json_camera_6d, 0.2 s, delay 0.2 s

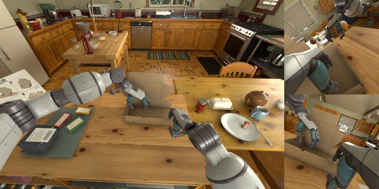R 161 164 686, -24 49 84, 9 -85 52, 29, tips 23 23 141, 24 92 140, 8 54 91. L -27 82 777, 2 75 66, -100 -4 8, 60, tips 21 -18 153, 29 -98 154, 6 -98 154. Base. Head 9 41. Camera 647, 0 -75 -66
{"right": {"position": [0.161, 0.164, 0.686], "rotation": [-0.967, -0.197, -0.161, 0.085, -0.848, 0.524], "gripper": 0.029, "thumb": [0.023, 0.023, 0.141], "index": [0.024, 0.092, 0.140], "middle": [0.008, 0.054, 0.091]}, "left": {"position": [-0.027, 0.082, 0.777], "rotation": [-0.091, 0.655, -0.750, -0.996, -0.043, 0.083], "gripper": 0.060, "thumb": [0.021, -0.018, 0.153], "index": [0.029, -0.098, 0.154], "middle": [0.006, -0.098, 0.154]}, "base": [0.000, 0.000, 0.000], "head": [0.151, 0.720]}

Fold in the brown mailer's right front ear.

{"right": {"position": [0.158, 0.171, 0.713], "rotation": [-0.967, -0.197, -0.161, 0.085, -0.848, 0.524], "gripper": 0.034, "thumb": [0.024, 0.021, 0.139], "index": [0.024, 0.095, 0.140], "middle": [0.008, 0.054, 0.093]}, "left": {"position": [-0.027, 0.115, 0.805], "rotation": [-0.089, 0.657, -0.748, -0.996, -0.039, 0.084], "gripper": 0.060, "thumb": [0.021, -0.017, 0.153], "index": [0.029, -0.098, 0.154], "middle": [0.006, -0.098, 0.155]}, "base": [0.000, 0.000, 0.000], "head": [0.151, 0.720]}
